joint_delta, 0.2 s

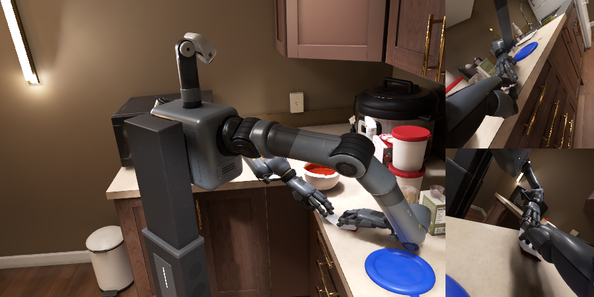R joints 31 92 -95 76 -2 78 32, 329 -437 898, -3 41 -91, 9 91 40, 0, tips 58 103 74, 29 106 123, 6 111 124, -18 106 120. L joints 68 18 -100 104 26 -29 48, 325 -246 916, 1 -18 -98, -10 98 -18, 36, tips 28 -82 91, 32 -130 110, 6 -141 112, -20 -131 110. Torso joints 748. Camera -639 -883 1675, 62 68 -38, 71 -70 -10

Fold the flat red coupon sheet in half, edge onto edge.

R501499499501495491504500t500500500i500498501m500496501r500498500 L436513509487432525497499t500500499i500500500m500500500r500500500
